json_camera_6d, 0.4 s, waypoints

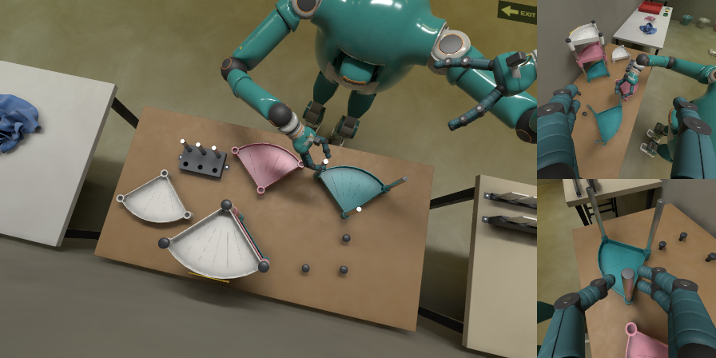R 188 -62 1040, 65 55 52, -54 82 -19, 30, tips 0 -24 146, 12 23 147, -12 23 146. L 403 -191 685, -81 21 55, -10 -97 22, 126, tips 0 75 145, 12 -74 147, -12 -74 147. Base. Camera 1208, -1 -22 -98
{"right": {"position": [0.188, -0.062, 1.040], "rotation": [0.528, 0.154, -0.835, -0.542, 0.818, -0.192], "gripper": 0.030, "thumb": [0.000, -0.024, 0.146], "index": [0.012, 0.023, 0.147], "middle": [-0.012, 0.023, 0.146]}, "left": {"position": [0.403, -0.191, 0.685], "rotation": [-0.582, -0.120, -0.804, -0.101, -0.971, 0.219], "gripper": 0.126, "thumb": [0.000, 0.075, 0.145], "index": [0.012, -0.074, 0.147], "middle": [-0.012, -0.074, 0.147]}, "base": [0.000, 0.000, 0.000]}

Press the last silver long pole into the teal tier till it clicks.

{"right": {"position": [0.188, -0.062, 1.042], "rotation": [0.529, 0.155, -0.834, -0.542, 0.818, -0.192], "gripper": 0.022, "thumb": [0.000, -0.019, 0.146], "index": [0.012, 0.018, 0.147], "middle": [-0.012, 0.019, 0.147]}, "left": {"position": [0.403, -0.191, 0.685], "rotation": [-0.583, -0.131, -0.802, -0.093, -0.970, 0.226], "gripper": 0.126, "thumb": [0.000, 0.075, 0.145], "index": [0.012, -0.074, 0.147], "middle": [-0.012, -0.074, 0.147]}, "base": [0.000, 0.000, 0.000]}
